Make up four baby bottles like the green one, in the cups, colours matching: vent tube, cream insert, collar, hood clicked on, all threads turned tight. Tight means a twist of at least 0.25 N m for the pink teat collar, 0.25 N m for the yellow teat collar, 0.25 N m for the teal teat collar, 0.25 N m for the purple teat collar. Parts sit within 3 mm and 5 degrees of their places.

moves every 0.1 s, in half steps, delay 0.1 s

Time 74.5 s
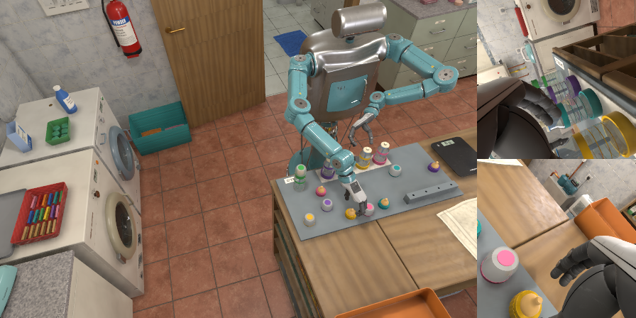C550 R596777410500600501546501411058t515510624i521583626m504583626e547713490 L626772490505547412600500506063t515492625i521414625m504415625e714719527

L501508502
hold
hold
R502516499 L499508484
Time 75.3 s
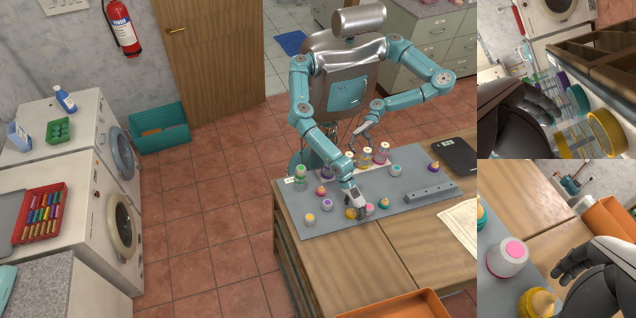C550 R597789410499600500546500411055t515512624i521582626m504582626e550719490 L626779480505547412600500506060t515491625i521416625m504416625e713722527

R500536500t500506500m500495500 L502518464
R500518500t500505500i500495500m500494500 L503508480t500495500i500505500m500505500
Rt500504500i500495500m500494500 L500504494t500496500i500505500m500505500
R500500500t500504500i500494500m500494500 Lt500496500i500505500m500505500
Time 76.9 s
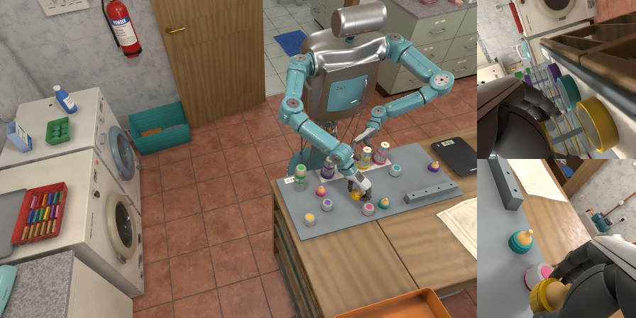C550 R604772426499600500581500441039t515519625i521573626m504573626e538712492 L627780476505547412600500506044t515483624i522423625m504425625e712722527

R519478542500460500500
R518482539500462500500
R517482537502462499500
R517484535502460499500
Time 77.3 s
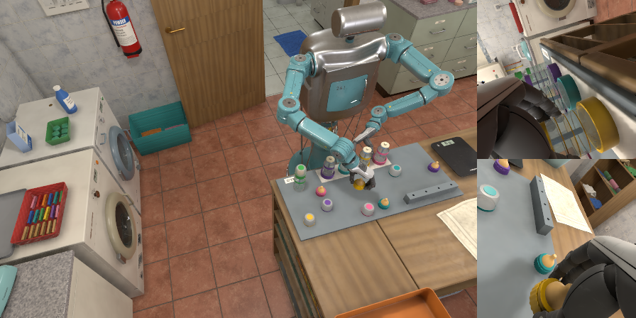C550 R608768434500600500593500463039t515519625i521573626m504573625e536713493 L627780476505547412600500506044t515484624i522423625m504425625e712722527

R517484535500460500500e506498498
R517486535500462500500e508494498
R517484535500462500500
R517484537502460499500
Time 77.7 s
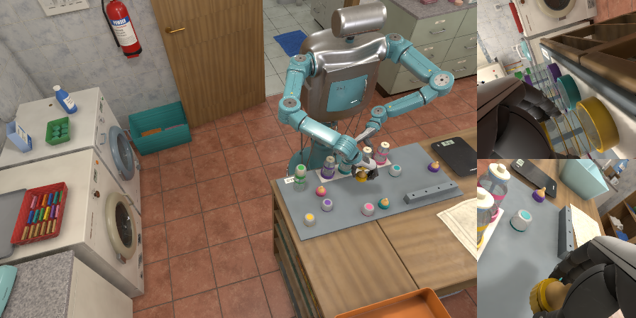C550 R611764442500600499600500495039t515519625i521573626m504573625e538712492 L627780476505547412600500506044t515484624i522423625m504425625e712722527

R517484537502460499500
R517486537500462500500
R518484539501462502500
R521482542501460502500
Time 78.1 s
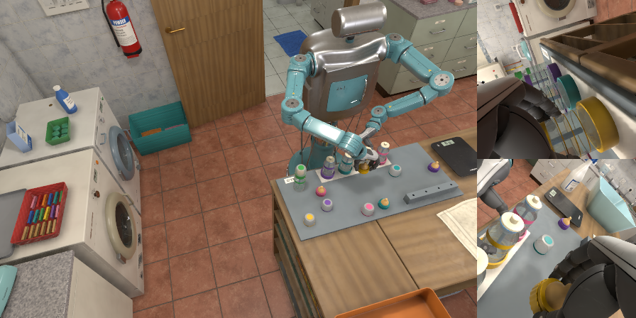C550 R615761450500600499598500521039t515519625i521573626m504573625e542712491 L627780476505547412600500506044t515484624i522423625m504425625e712722527

R521482544500460500500
R523482548500462500500
R524478553502462499500e518486497 Lt502478495
R528476560502462499500
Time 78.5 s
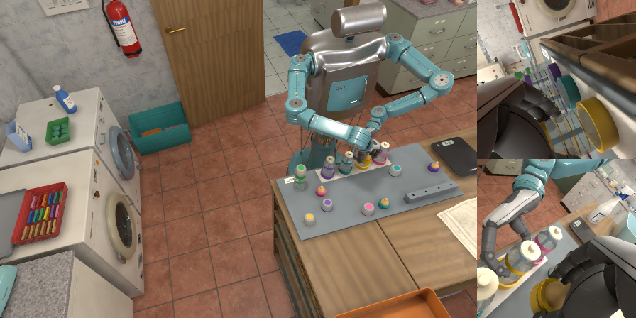C550 R619757460500600499588500548039t515519625i521573626m504573625e546711490 L627780476505547412600500506044t515484624i522423625m504425625e712722527

R531476568500464500500
R530478566500470500500
R525486557501476502500
R517504537502486501500
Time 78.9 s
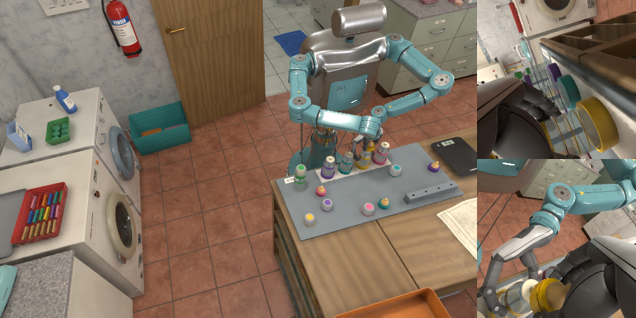C550 R626753474500600499574501567039t515519625i521573626m504573625e549709490 L627780476505547412600500506044t515483624i522423625m504425625e712722527

R508516514502494499500
R501516504 L500500500
R500506500
hold
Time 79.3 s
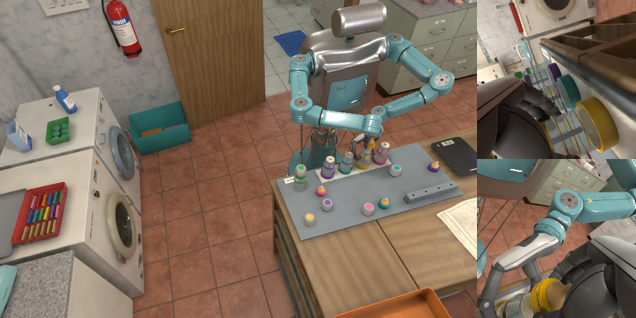C550 R627755476500600500572500569039t515519625i521573626m504573625e550711490 L627780476505547412600500506044t515483624i522423625m504425625e712722527

hold
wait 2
R501514502
R501528504
R501536502e500510500
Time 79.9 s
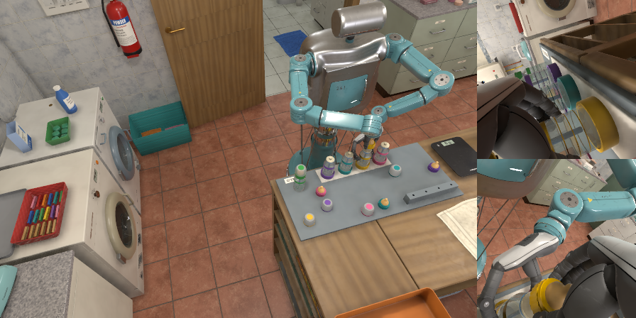C550 R627757476500600500572500569039t515519625i521573626m504573625e550712490 L627780476505547412600500506044t516483624i522423625m504425625e712722527

R500536500
R500530500
R500526500500508500500
R500516500500544500500
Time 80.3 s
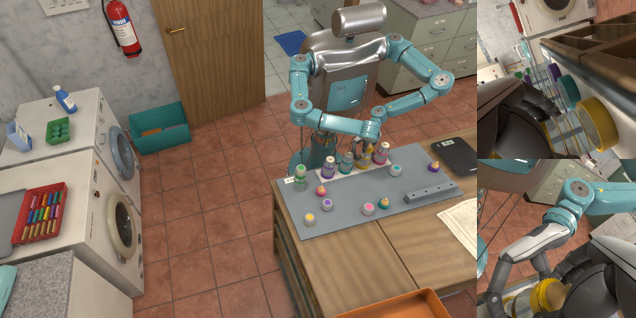C550 R627764476500600500573500569039t515519625i521573626m504573625e549715490 L627780476505547412600500506044t516483624i522423625m504425625e712722527

R500506500498582501500
R500506500500594500500e433474514
R500506500502590499500e448456514
R500506500500584500500
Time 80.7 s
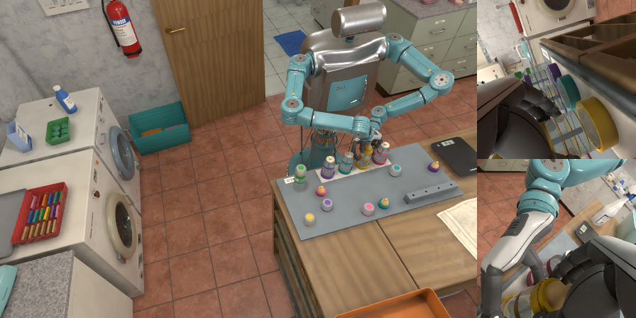C550 R627765476499600500599501512039t515519624i521573626m504572625e536709493 L627780476505547412600500506044t516484624i522424625m504425625e712722527

R500506500499580498500e479456508
R501506502500576500500
R501506502502576499500e506474500
R500506500500582500500
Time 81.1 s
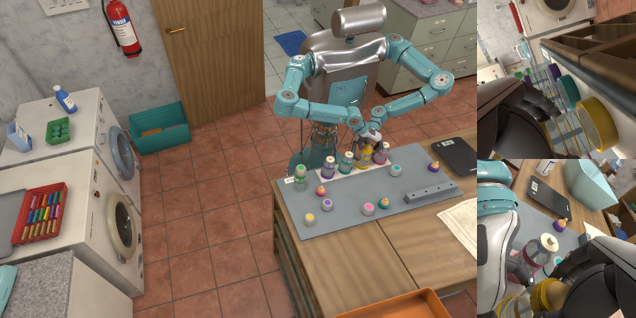C550 R627765476499600500590501457039t515519624i521573626m504573625e535701494 L627780476505547412600500506044t516484624i522423625m504425625e712722527

R500506500500588500500
R502506499500596500500
R502506499500604500500e576504482
R502506499500608500500
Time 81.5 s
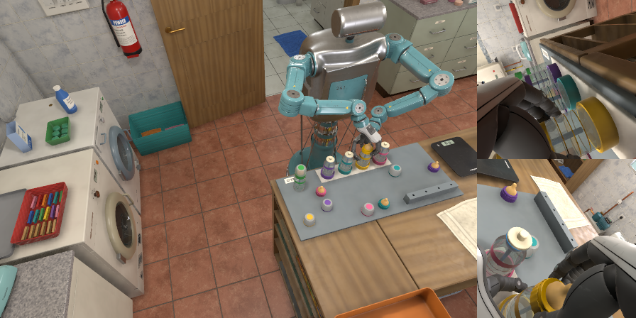C550 R627765476500600501542501409039t515519624i521573626m504573625e545702491 L627780476505547412600500506044t516484624i522424625m504425625e712722527

R501506498498608501500
R499506498500608500500e598512494
R500506500501608502500t502516497i500490498m500495499e601496501
R500506500501608502500t501505500i500497500m500498500e601482510
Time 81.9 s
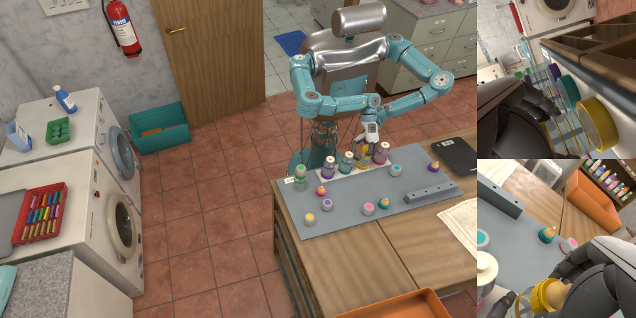C550 R627765476501600501475501403039t514519624i521573626m504573625e565703490 L627780476505547412600500506044t516484624i522424625m504425625e712722527

R500506500499598502500t500499500i500501500m500501500e588470515
R501506502499560502500t500499500i500501500m500501500
R501504502500514500500t501498500i500502500m500502500e514490504
R500500500500460500500t501498500i500502500m500502500
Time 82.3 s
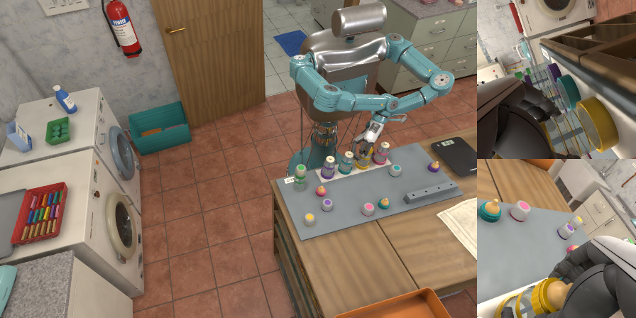C550 R628766476500600500428500431043t514517625i521575626m503575626e576699492 L627780476505547412600500506044t516484624i522424625m504425625e712722527

R500500500500418500500t501494500i500506500m500506500
R500500500500400500500i500506500m501507500
R500498500500398500500t500497500
R499500502500400500500
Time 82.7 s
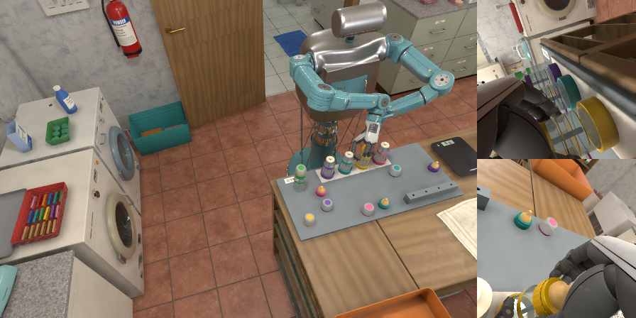C550 R628766476500600500478500402054t515512625i521581626m504581626e562695490 L627780476505547412600500506044t516484624i522424625m504425625e712722527

R499500502502400499500e408492507
R501500502502400499500
R500500500500400500500m500499500
R498500501500404500500e436496515
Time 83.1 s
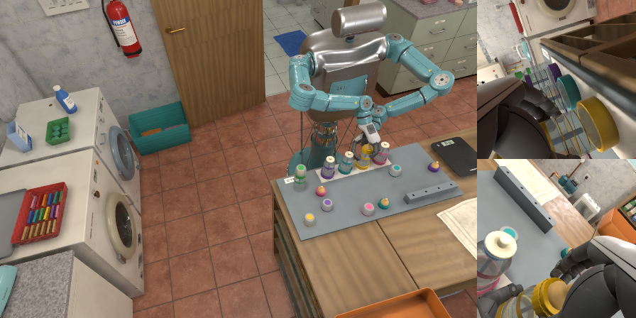C550 R628766476499600500558501419055t515512625i521582626m504582626e544695492 L627780476505547412600500506044t516484624i522424625m504425625e712722527

R498500499502410499500
R499500498501420498500
R499500498501430498500
R499498498500436500500
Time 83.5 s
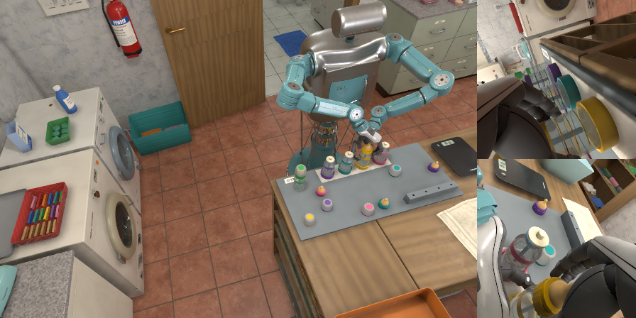C550 R627766477499600500592501461055t515512625i521582626m504582626e537693494 L627780476505547412600500506044t516484624i522424625m504425625e712722527

R501498498500434500500e492552494
R500500500500428500500e493586492
R496502501500424500500
R498502501500414500500
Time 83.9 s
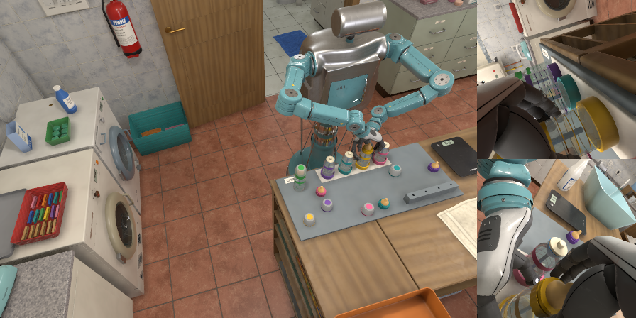C550 R627766476499600500600501510055t515512625i521582626m504582626e537707492 L627780476505547412600500506044t516484624i522424625m504425625e712722527

R500500500500404500500
R500500500500398500500
R499500498500398500500t500502500i500498500m500497500
R499502498500398500500t500505500i500495500m500494500
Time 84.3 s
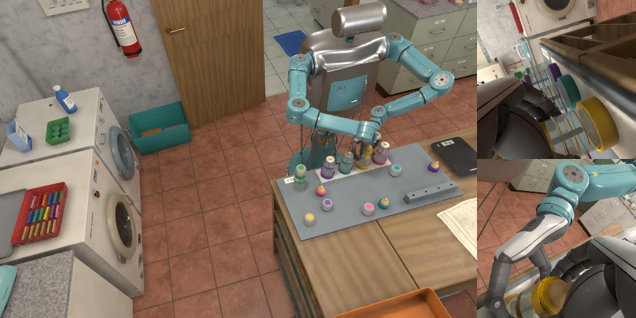C550 R627766476500600500569500572055t515512625i521582626m504582626e554714490 L627780476505547412600500506044t516484624i522424625m504425625e712722527

R500500500498402501500e602494499
R500500500498434501500t500504500i500495500m500494500
Rt500504500i500494500m500494500
Rt500499500i500494500m500494500
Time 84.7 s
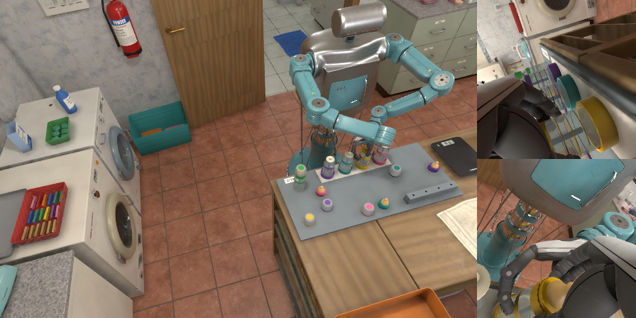C550 R627766476501600501519499598043t515516625i521575626m504574626e568713490 L627780476505547412600500506044t516484624i522424625m504425625e712722527

Ri500493500m500499500
Rt501508499i500496499m500497499
Rt501518497i499492498m500496498
R499500498498518501500t501519497i499492498m500495498
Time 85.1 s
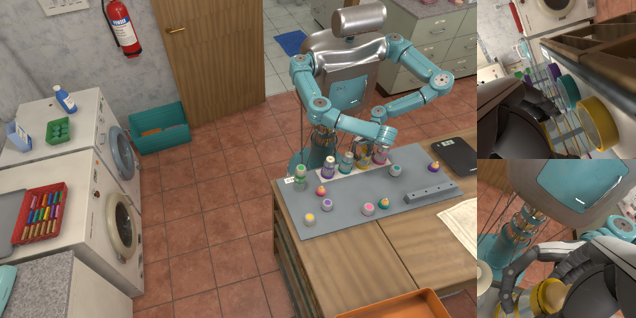C550 R627766476500600500520500598041t515516625i521572626m504572626e568713490 L627780476505547412600500506044t516484624i522423625m504425625e712722527

R500500500498558501500t501515497
R500500500500590500500t502517497i500488497m500492498e406498499
R498500501500600500500t502519496i500487497
R501500502500602500500t503521496i499486497m500491498
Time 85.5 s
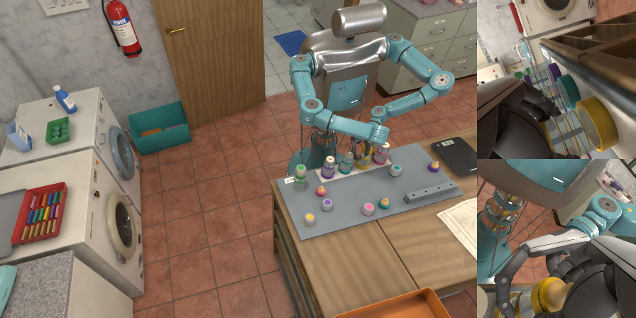C550 R627766476499600499568501573039t514518624i522572625m504572625e552713490 L626780476505547412600500505044t516484624i522423625m504425625e712722527

R502500501499604498500t503522495i499485496e411478516
R500500500499598498500
R500500500499588498500i499486497e452450514
R500500500501580498500
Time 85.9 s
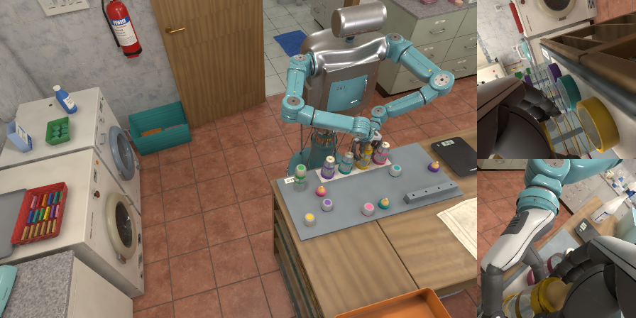C550 R627766476499600499598501519039t515518624i521572625m504571626e537706493 L626780476505547412600500505044t516483624i522423625m504425625e712722527

R501500502501574498500e490442509
R501500502500568500500 Lt502479496
R501500502501566502500e515460502
R502502499501572502500
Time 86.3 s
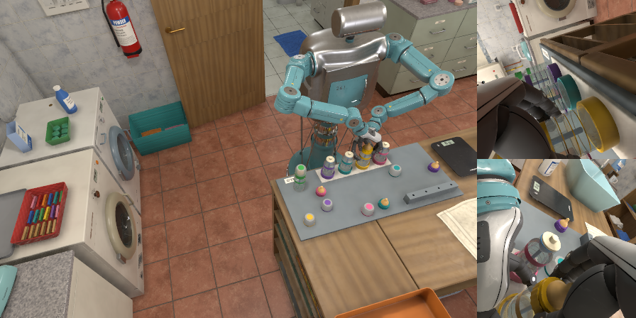C550 R627766476499600500592501461039t515518624i521573625m504572626e536696494 L627780476505547412600500505044t516484624i522423625m504425625e712722527

R502502499500582500500
R502502499499590498500
R502500499499596498500e560506484
R502500499500602500500
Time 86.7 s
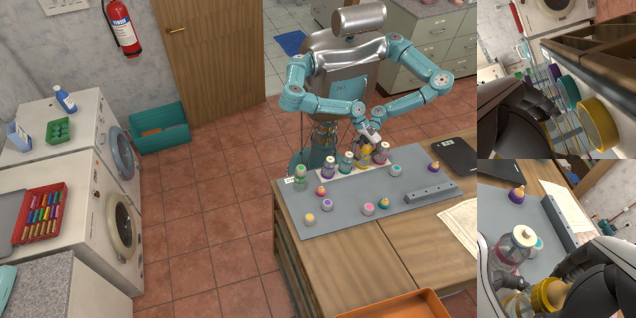C550 R627766476500600500558500418039t515518624i521573625m504572626e544697492 L627780476505547412600500506044t516484624i522424625m504425625e712722527

R502500499501604502500e592500487
R502502499501604502500
R500502500500602500500
R500500500500602500500t501513498i500491499m500495499e584520502
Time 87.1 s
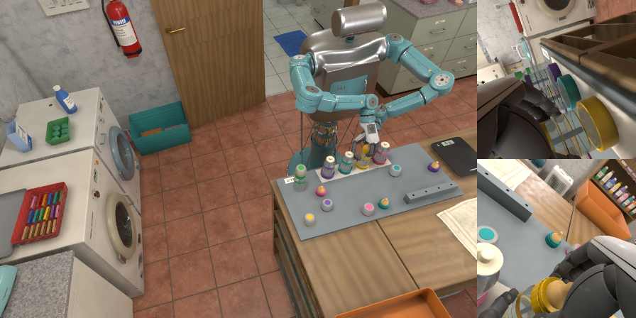C550 R628766476501600500477500403039t515518624i521573625m504572626e563699490 L627780476505547412600500506044t516484624i522424625m504425625e712722527

R500502500502604501500t500502500i500498500m500499500e581516507
R501500502502588501500t500499500i500501500m500501500e570502510
R501500504501548502500t501499500i500502500m500501500
R501502502501500502500t501499500i500502500m500502500
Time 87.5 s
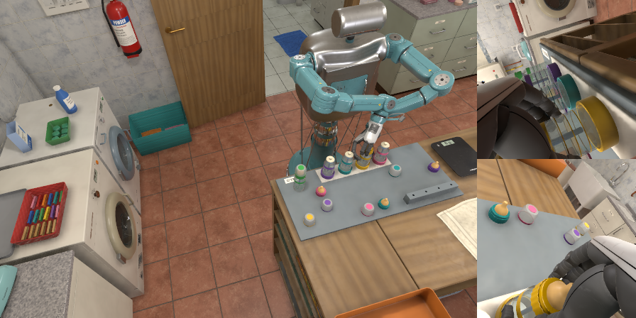C550 R628766475500600500428500431043t513516624i521574626m503574626e576700492 L627780476505547412600500506044t516484624i522424625m504426625e712722527

R501502502502448501500t501498500i500502500m500502500e468478497
R501500502502414499500t501493499i500508499m500509499
R499500502500400500500t501495500m501510499
R499500502500398500500t501498500i500505500m501506499
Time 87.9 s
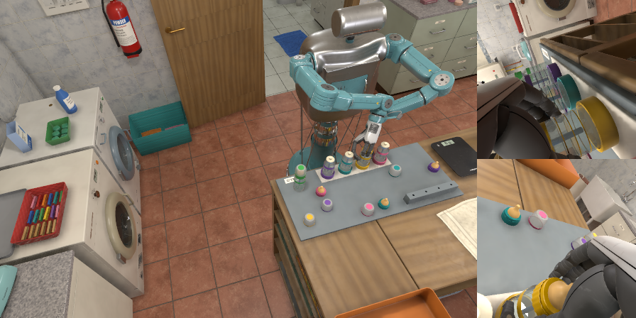C550 R628766476500600500464500407052t515512624i521579625m503579626e566696491 L627780476505547412600500506044t516484624i522424625m504425625e712722527

R501500502502400499500i500501500m500501500
R500500500502400499500
R498500501500400500500m500499500
R498500501500402500500e423498515
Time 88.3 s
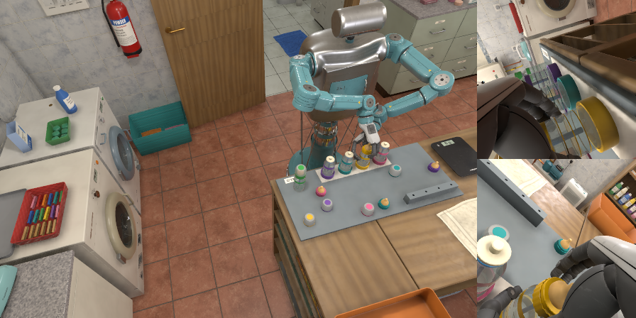C550 R628766476499600500546501411055t515512624i521582625m504582625e546696491 L627780476505547412600500506044t516484624i522424625m504425625e712722527

R498500501502406499500
R498500501502412499500e462484513 Lt500478496
R499500498501422498500
R499498496499432498500
